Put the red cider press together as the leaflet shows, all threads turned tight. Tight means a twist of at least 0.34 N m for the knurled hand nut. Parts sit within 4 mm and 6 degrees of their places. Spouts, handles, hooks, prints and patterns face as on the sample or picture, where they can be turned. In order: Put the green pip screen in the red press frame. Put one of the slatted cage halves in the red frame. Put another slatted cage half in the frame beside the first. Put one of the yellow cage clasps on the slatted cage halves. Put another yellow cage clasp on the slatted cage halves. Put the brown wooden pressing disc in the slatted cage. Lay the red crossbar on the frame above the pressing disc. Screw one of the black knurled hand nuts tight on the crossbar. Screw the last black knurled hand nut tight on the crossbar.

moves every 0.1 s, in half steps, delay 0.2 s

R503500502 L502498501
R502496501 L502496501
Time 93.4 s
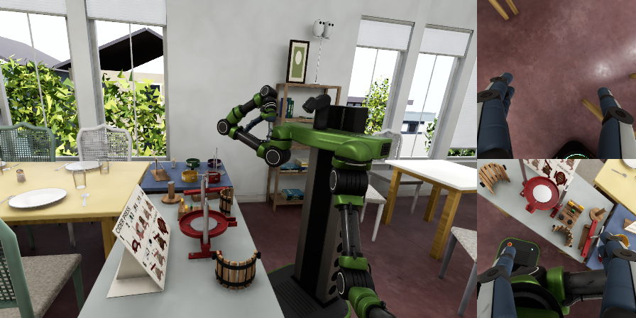C515 R525548561453585478427476563126t500425646i512574647m488574647e483549623 L577675325490591459408507537126t500575645i512426647m488426647e608654422

R502490501e496492495 L502490501e500490500
R502478501e497480498 L502478501e500480500
R503466502e498468499 L500466500e500466500
R502456504e498458499 L502454501e500456500
R502444504e498448496 L502442501e498448499
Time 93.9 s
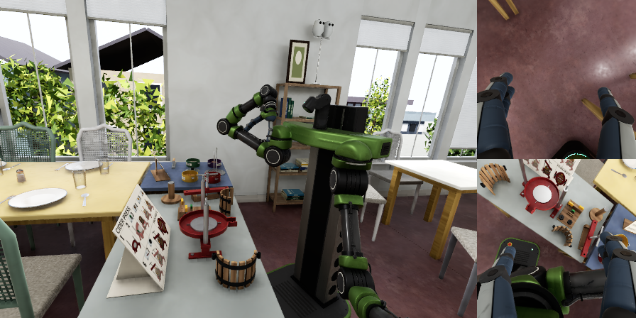C515 R525547561453585478427476563126t500425646i512574647m488574647e483548623 L577674325491591459408507537126t500575645i512426647m488426647e608653422

R500434503e499440494 L502432501e500442497
R502432501e498436493 L500432500e500440497
R503436502e496438495 L500436500e500440497
R503442502e498442496 L502440501e500442500
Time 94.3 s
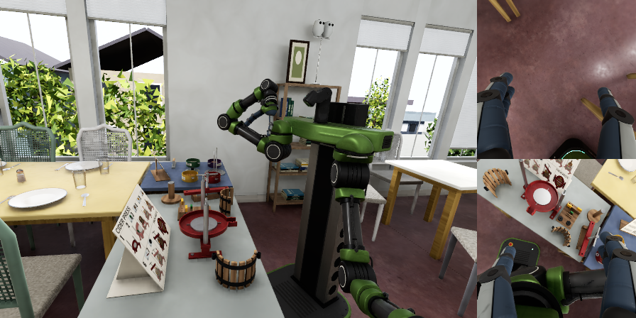C515 R525539561453586478427476563126t500425646i512574647m488574647e483540623 L577666325491591459407507537126t500575645i512426647m488426647e608645421

R503444502e497444498 L502442501e500442500
R502442501e498444496 L502440501e500442500
R502444501e496444495 L502442501e500444500
R502442501e496444495 L502442501e500444500
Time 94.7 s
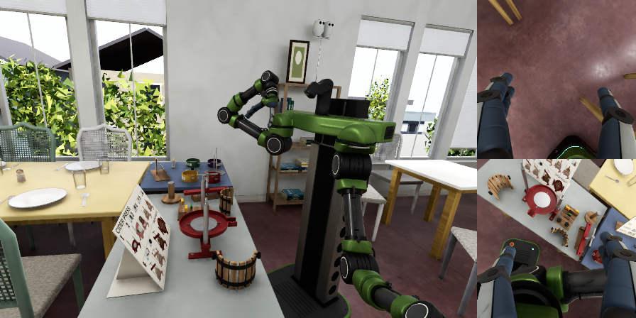C515 R525529561453586478427476563126t500425646i512574647m488574647e483530623 L577656325491591459407507537126t500575645i512426647m488426647e607636421

R503444502e497446498 L502444501e500444500
R503442502e498444496 L502442501e500444500
R503444502e497446498 L502442501e500444500
R503446502e495448496 L502444501e500444500
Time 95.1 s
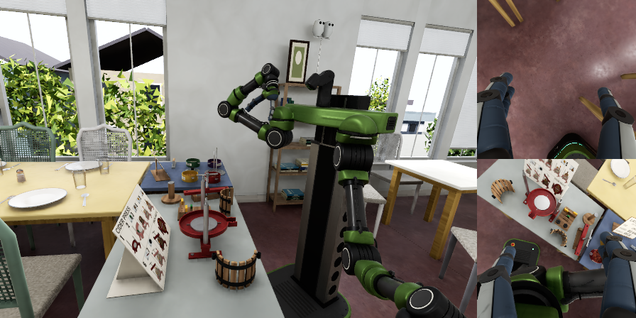C515 R525520561453585478427476563126t500425646i512574647m488574647e483521623 L577647325491591459407507537126t500575645i512426647m488426647e608627421

R502446501e495446496 L500444500e500444500
R502444501e496446495 L500442500e500444500
R500446503e495446496 L502444501e500444500
R502442504e497444498 L502442501e500444500
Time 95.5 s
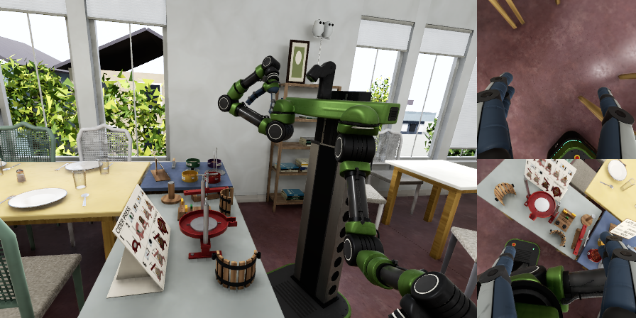C515 R525511561453585478427476563126t500425646i512574647m488574647e483512623 L577638325491591459407507537126t500575645i512426647m488426647e608618421

R503444502e497446498 L502442501e500444500
R503446502e497446498 L502444501e500446500
R503446502e496448495 L502446501e500446500
R503446502e496448495 L502446501e500446500
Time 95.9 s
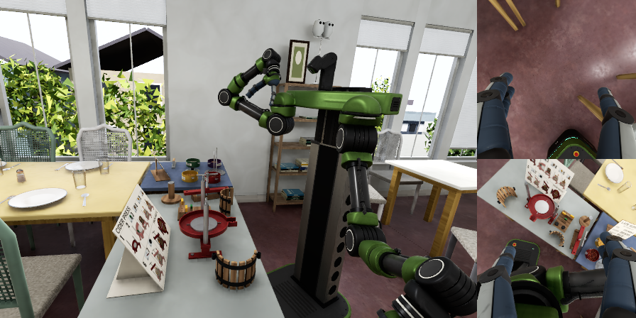C515 R525501561453585478427476563126t500425646i512574647m488574647e483501623 L577628325491591459407507537126t500575645i512426647m488426647e608607421

R503446502e496446495 L500444503e500446500
R503446502e495448496 L500446503e499446502
R503452502e495452496 L500450503e500446503
R502462504e494460498 L502460501e500450503
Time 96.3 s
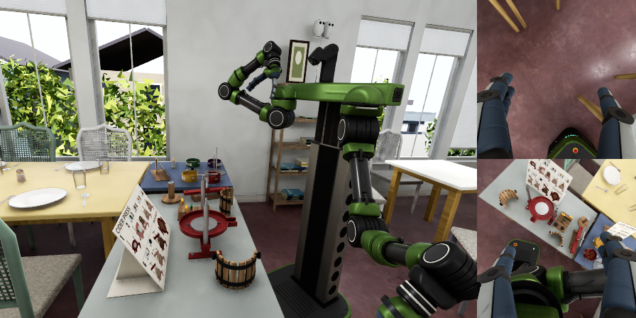C515 R525494561453586478427476563126t500425646i512574647m488574647e483495623 L577621325491591459407507537126t500575645i512426647m488426647e608600421

R500474503 L502472501e500464503
hold
hold
R503496502
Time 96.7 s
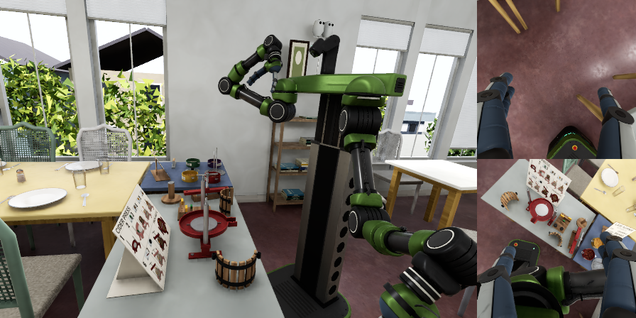C515 R525487561453585478427476563126t500425646i512574647m488574647e483488624 L577614325491591459408507537126t500575645i512426647m488426647e608592422

hold
hold
hold
hold
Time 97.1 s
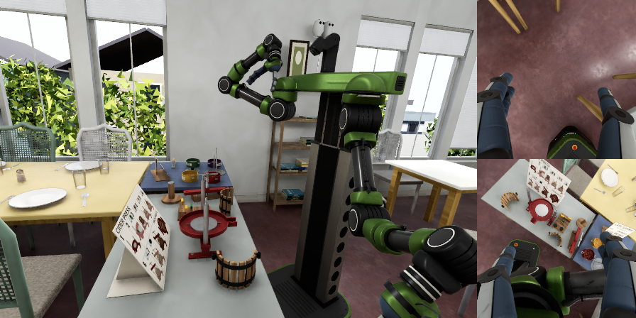C515 R525486561453586478427476563126t500425646i512574647m488574647e483487624 L577613325491591459408507537126t500575645i512426647m488426647e608592422

hold
R502492501e495494494 L500492500e498494499
R502482501e496486495 L502482501e498484499
R503470502e496472495 L502470501e500472500
R503460502e496460495 L502458501e500458500
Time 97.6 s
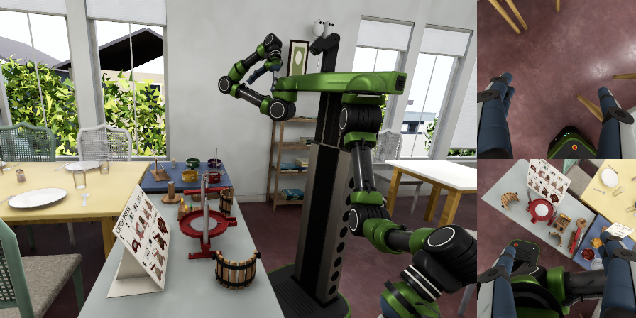C515 R525486561453585478427476563126t500425646i512574647m488574647e483487624 L577613325491591459407507537126t500575645i512426647m488426647e608591422

R502448504e496450495 L502446501e500448500
R502438504e496442495 L502436501e500442497
R502430504e498436493 L502428501e498440496
R503434502e498438493 L502432501e500440497
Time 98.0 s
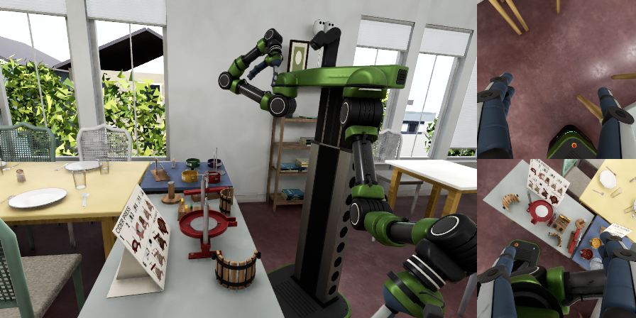C515 R525479561453585478427476564126t500425646i512574647m488574647e483481624 L577606325491591459407507537126t500575645i512426647m488426647e608586422

R503438502e496440495 L502436501e498442499
R503442502e496444495 L502440501e500442500
R503442502e496444495 L502440501e500442500
R503440502e496442495 L502440501e498442499
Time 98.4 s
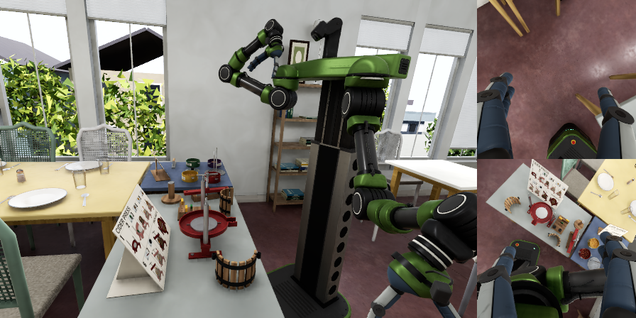C515 R525468561453586478427476563126t500425646i512574647m488574647e483469623 L577595325491591459407507537126t500575645i512426647m488426647e608574421

R503442502e496444495 L502442501e500442500
R503442502e496444495 L502440501e500442500
R503444502e495446496 L502442501e500442500
R503442502e496444495 L502442501e500442500
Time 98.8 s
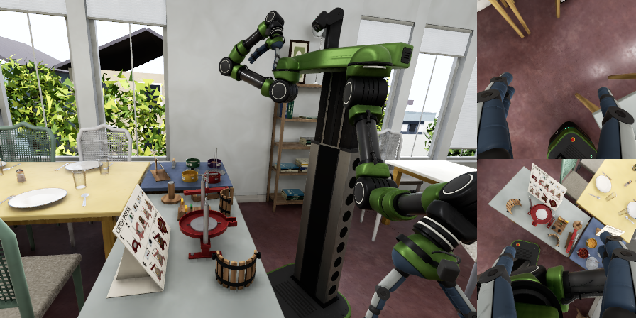C515 R525460561453586478427476563126t500425646i512574647m488574647e483462623 L577587325491591459407507537126t500575645i512426647m488426647e608567421

R502444504e495446496 L502444501e500444500
R502442504e496446495 L502442501e500444500
R502446504e496448495 L502444501e500444500
R503444502e496446495 L502442501e500444500
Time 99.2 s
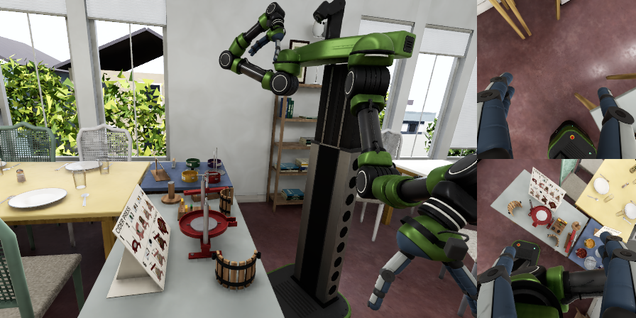C515 R525451561453586478427476563126t500425646i512574647m488574647e483453623 L577578325491591459407507537126t500575645i512426647m488426647e608558421

R503446502e496446495 L502444501e500444500
R503444502e496446495 L502444501e500444500
R503444502e496446495 L502442501e500444500
R503444502e496446495 L500442503e500444500
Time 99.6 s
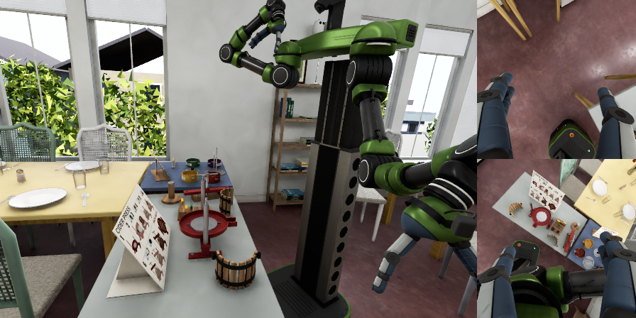C515 R525441561453586478427476563126t500425646i512574647m488574647e483442623 L577568325491591459407507537126t500575645i512426647m488426647e608547421

R503444502e495446494 L500442503e500444500
R503444502e495446494 L500442503e500444500
R502444504e495446494 L503444502e500444500
R502450504e495450496 L503450502e500446503
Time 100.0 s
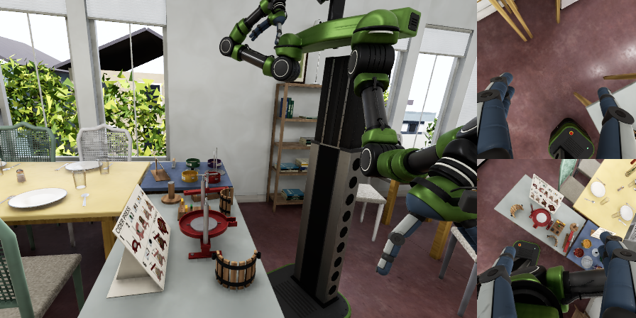C515 R525432561453586478427476563126t500425646i512574647m488574647e483433623 L577559325491591459407507537126t500575645i512426647m488426647e607538421

R503460502e494458498 L503460502e500450503
R503472502e494470498 L502472501e500462503
hold
hold
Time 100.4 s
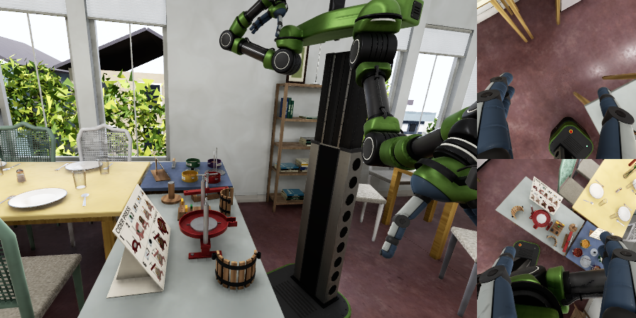C515 R525425561453585478427476563126t500425646i512574647m488574647e483427624 L577552325491591459408507537126t500575645i512426647m488426647e608532422

hold
hold
B500499500
B502491500
B506478500
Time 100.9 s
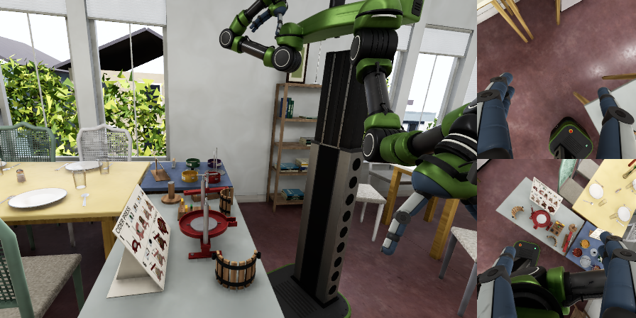C515 R525424561453585478427476564126t500425646i512574647m488574647e483425624 L577551325491591459408507537126t500575645i512426647m488426647e608529422

B511464500
B514453500
B515447499
B515445499
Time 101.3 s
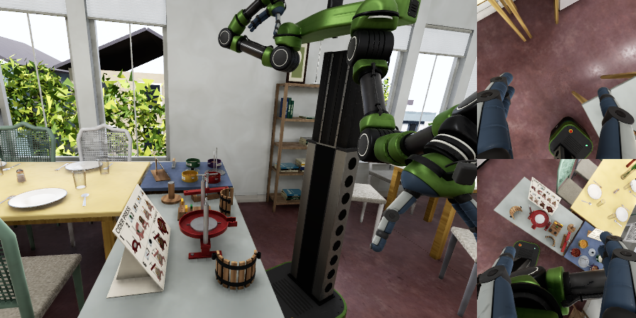C515 R521424564452585479427475563126t500425646i512574647m488574647e477425630 L573552329490591460407506537126t500575645i512426647m488426647e601529428

B514449500
B512458500
B508471500
B504485500
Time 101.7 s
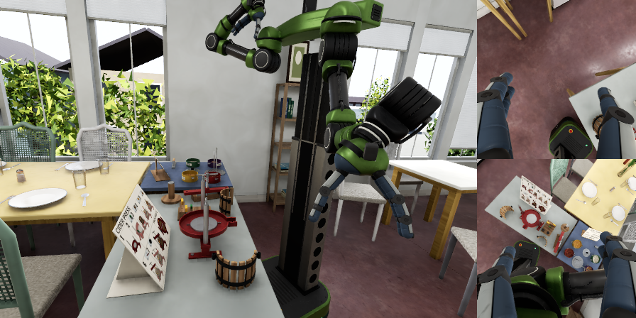C515 R499425585453586478427477564126t500425646i512574647m488574647e460425646 L552550349491591459408508538126t500575645i512426647m488426647e584529444

hold
hold
hold
hold
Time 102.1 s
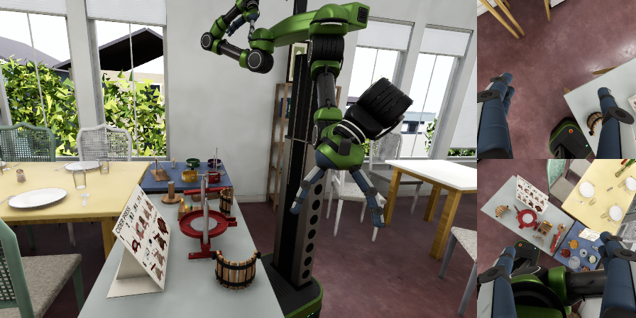C515 R496424589453585478427476564126t500425646i512574647m488574647e454424651 L548551353491591459408507537126t500575645i512426647m488426647e578529449

hold
hold
hold
hold
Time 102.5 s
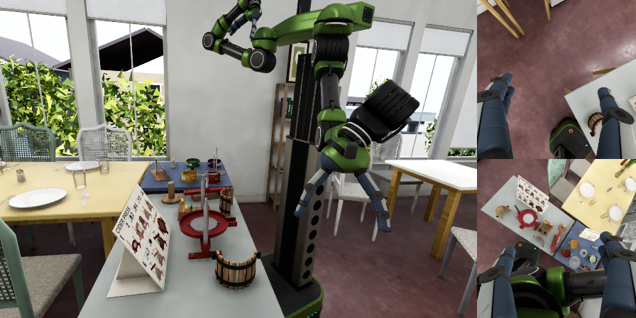C515 R496424588453585478427476564126t500425646i512574647m488574647e454425651 L548551352490591459408507537126t500575645i512426647m488426647e578529449

hold
hold
hold
hold
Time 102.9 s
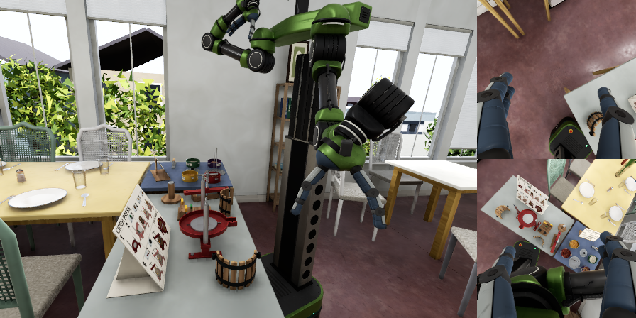C515 R495424589453585478427476564126t500425646i512574647m488574647e454425652 L547551353491591459408507537126t500575645i512426647m488426647e578529450

hold
R472510506491500495500t500505500i500495500m500495500 L491502521492502497500t500495500i500505500m500505500
R444522507480502490500t500512500i500488500m500488500 L485506539485504496500t500488500i500512500m500512500
R408546502468504480500 L481512554479504494500t500488500i500512500m500512500
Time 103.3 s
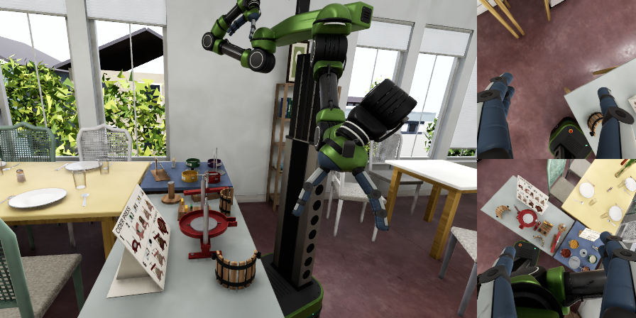C515 R495424589453585478427476564126t500425646i512574647m488574647e453426651 L548551353491591459408507537126t500575645i512426647m488426647e578530450

R378568497458506472500t500511499i500489499m500489499 L477510556478506493500t500489500i500511500m500511500
R365592484453510463500t500511499i500489499m500489499 L484508543t500489500i500511500m500511500
R365610471452516458500t500511500i500489500m500489500 L490502525491502495500t500489500i500511500m500511500
R376626457453522453500t500512500i500488500m500488500 Lt500489500i500511500m500511500
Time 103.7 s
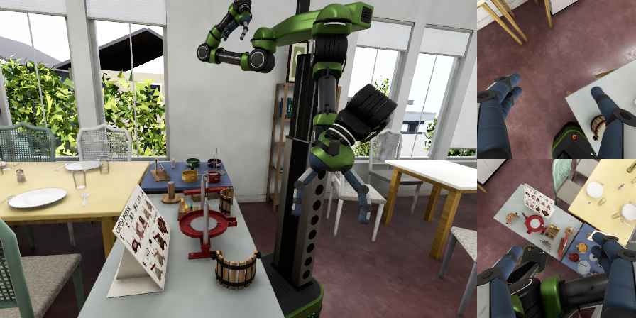C515 R484430588460585466426492567106t500437646i512561647m488561647e445447646 L545553359492587451409513538107t500563646i512439647m488439647e577535458

R390634445455528450500t500513500i500487500m500487500 Lt500489500i500511500m500511500
R403638440456532448500t500512500i500488500m500488500 Lt500489500i500511500m500511500
R411640439456536448500t500512500i500488500m500488500 Lt500489500i500511500m500511500
R413644440458540450500t500512500i500488500m500488500 L504500501t500489500i500512500m500512500
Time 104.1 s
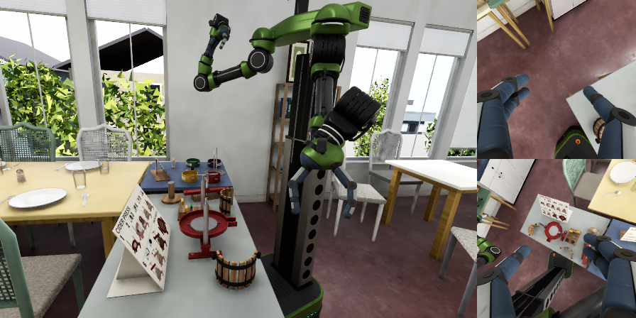C515 R463448582477582447436528571079t500451645i512547647m488547647e446490632 L543553362494585448409517539081t500550646i512452647m488452647e577537462

R410648443460546451500t500512500i500488500m500488500 Lt500489500i500512500m500512500
R408652446462550455500t500512500i500488500m500488500 Lt500488500i500512500m500512500
R408656452466552459500t500512500i500488500m500488500 Lt500488500i500512500m500512500
R411658459469554465500t500504499i500497499m500497499 Lt500495499i500504499m500504499
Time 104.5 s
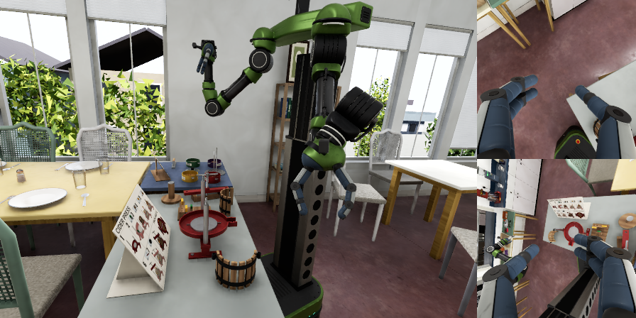C515 R449470572488573432463560571051t500466645i512533647m488533647e467524618 L544553362493585448409517539055t500537646i512465647m488465647e577537462

R413658465474554472500t500514495i500489497m500489497 Lt500484495i500512497m500512497
R418660469479552478500t500502500i500498500m500498500 Lt500496499i500503499m500503499
R421662471483548482500t500513496i500490498m500490498 Lt500485495i500511497m500511497
R428666472487546487500t500497503i500501502m500501502 Lt500503502i500499501m500499501
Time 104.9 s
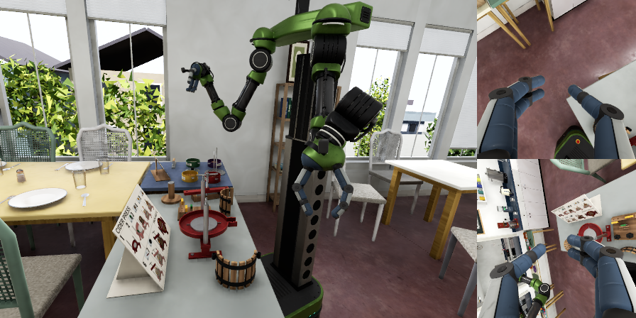C515 R434494563483562424497577564030t500476644i512524646m488524646e494542607 L544553362493585448409517539033t500525645i512475646m488475646e577537462

R433672468490546490500t500506499i500494499m500494499 Lt500495499i500505499m500505499
R443674466492544494500t500515494i500487496m500487496 Lt500507503i500496502m500496502
R451674462494542495500t500497501i500501501m500501501
R462672461495540496500
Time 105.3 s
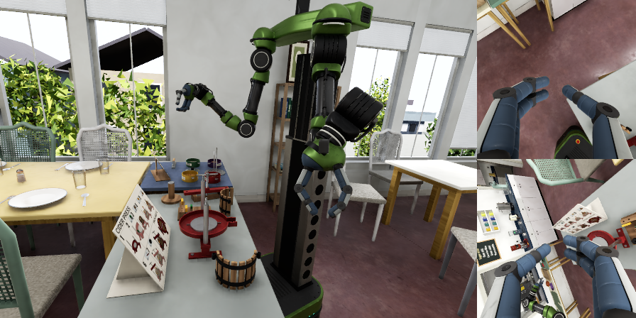C515 R422520558470558424520582555020t500482644i512519646m488519646e515547602 L544553362493585448409516539021t500518644i512481645m488481645e577537462

R469670458496540495500
R478672457498542493500
R485676458500544490500
R493678464503546487500
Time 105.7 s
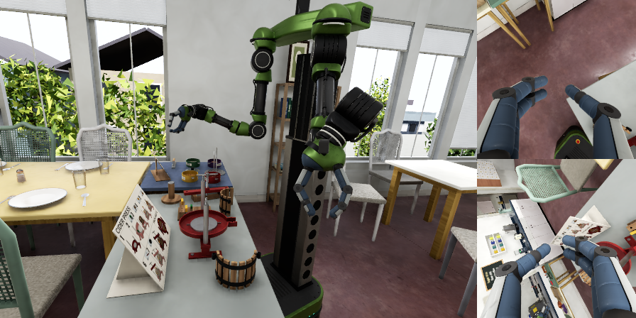C515 R414547551456557430533582546020t500481645i512518646m488518646e529548600 L544553362493585448409516539027t500523645i512478646m488478646e577537462

R501678473506546482500
R511678486510548475500
R518672496513548470500
R520636503514538473500
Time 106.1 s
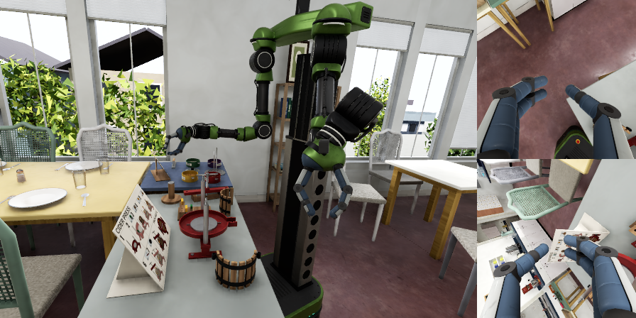C515 R412575544445560442548580536023t500479645i512519647m488519647e535548602 L544553362493585448409516539028t500523645i512478646m488478646e577537462

R518590506512524479500
R514554508509514485500
R511534509506510489500
R509530507505508491500
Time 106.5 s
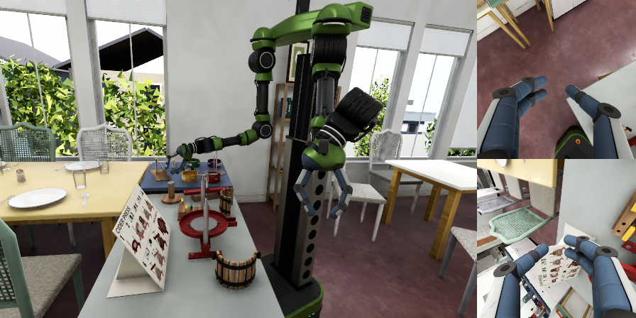C515 R415598544443571459566569529023t500479645i512519647m488519647e535548604 L544553362493585448409516539028t500523645i512478646m488478646e577537462

R509528507505508491500
R509528505505508491500
R506526505503508492500
R506526505503508492500
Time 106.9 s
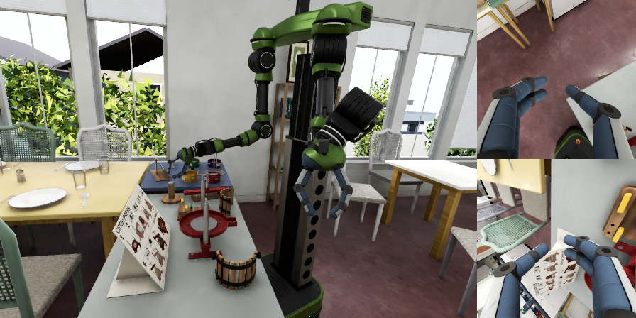C515 R416604545446576464571564527023t500479645i512519647m488519647e535548604 L544553362493585448409516539028t500523645i512478646m488478646e577537462

R508528506505508491500
R511528506506508489500
R511528506506508489500
R521546512510512480500
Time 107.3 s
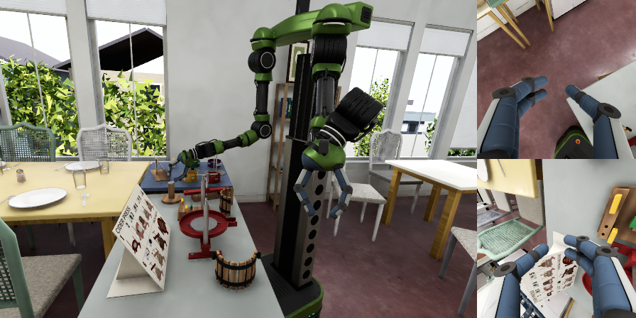C515 R417608546447579468575561525023t500479645i512519647m488519647e534548604 L544553362493585448409516539028t500523645i512478646m488478646e577537462

R540574521519518466500
R560598524524522453500
R582612525528522441500
R594612522529518436500
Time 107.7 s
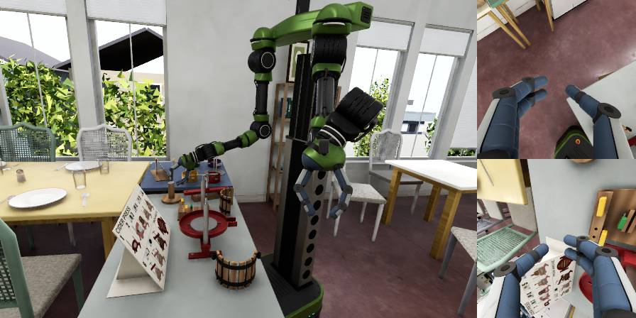C515 R420615547453585475582552523023t500479645i512519647m488519647e533548603 L544553362493585448409516539028t500523645i512478646m488478646e577537462

R589600516527512442500
R573584511520506455500
R546568506512504471500
R524550506
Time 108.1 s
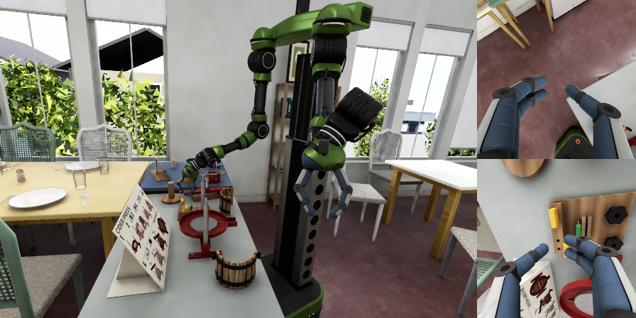C515 R434633551481598493596520519023t500479645i512520647m488520647e528548601 L544553362493585448409516539028t500523645i512478646m488478646e577537462

R510530503
R503514502
hold
hold
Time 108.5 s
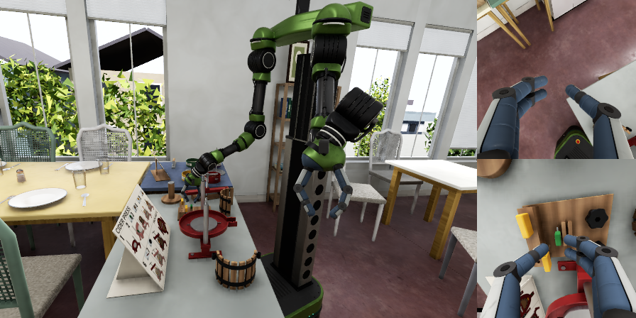C515 R440643552493600499598507518023t500479645i512520647m488520647e525548599 L544553362493585448409516539028t500523645i512478646m488478646e577537462

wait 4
R499498504 L501496506
hold
hold
hold
